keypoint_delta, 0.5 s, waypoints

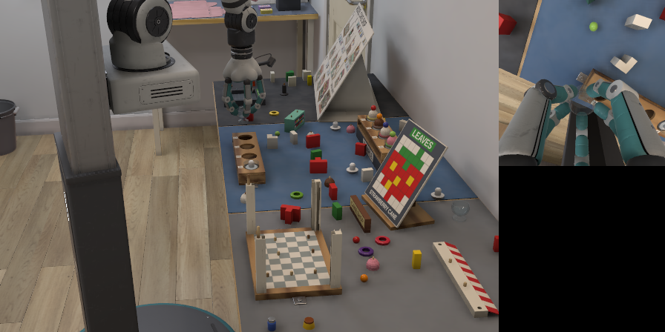R -34 654 1797, -1 100 0, -34 0 -94, 34, tips 0 -23 147, 23 -8 147, 15 21 147, -15 21 147, -24 -7 146. Base. Camera 756, -1 42 91, 100 3 0

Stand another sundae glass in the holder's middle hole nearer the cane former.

R500500498495500487505500513t500509496i488504494m494489494r507491496l508504496 B473404500
